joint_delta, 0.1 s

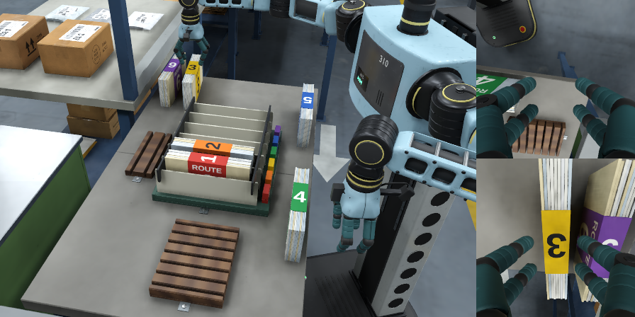R joints 76 69 -73 57 84 -91 4, 481 -579 118, 0 0 -100, 95 -30 0, 48, tips 19 -32 131, 19 32 131, -19 32 131, -19 -31 131. L joints 77 100 -68 138 -82 95 114, 309 342 182, 0 0 -100, 25 97 0, 43, tips 19 30 131, 19 -30 131, -19 -29 131, -19 30 132. Torso joints 734. Base. Camera 653 842 811, -19 -76 -62, -98 22 2

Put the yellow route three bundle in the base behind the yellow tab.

R495499499499501505500499i500500500m500500500r500500500 L500500500500500500500501t500500500i500499500m500500500r500500500 B500500500
